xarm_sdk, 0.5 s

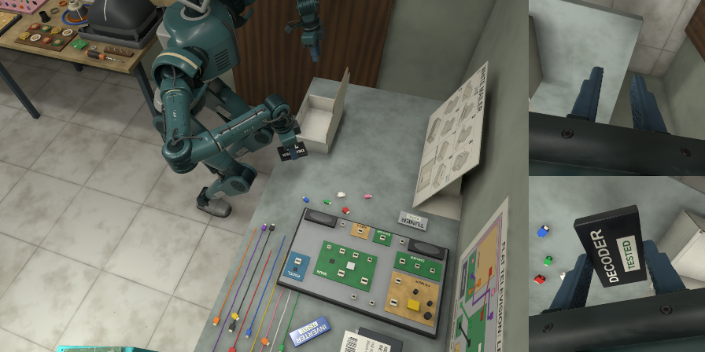R 441 -266 848, 17 11 -98, -56 83 0, 54. L 398 200 857, 21 -1 -98, 2 100 0, 30. Base. Camera 705 -1056 1876, -25 52 -81, 94 33 -7
right.set_servo_cartesian([440.8, -266.2, 847.6, -179.8, 11.5, -146.1])
right.set_gripper_position(419)
left.set_servo_cartesian([397.7, 199.5, 857.3, -179.9, 12.2, 178.7])
left.set_gripper_position(230)
base.move(0.0, 0.0, 0.0)

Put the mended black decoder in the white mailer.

right.set_servo_cartesian([451.2, -142.7, 846.9, -179.8, 11.7, -165.3])
right.set_gripper_position(375)
left.set_servo_cartesian([397.7, 199.5, 856.7, -179.9, 12.2, 178.7])
base.move(0.0, -0.1, 0.0)
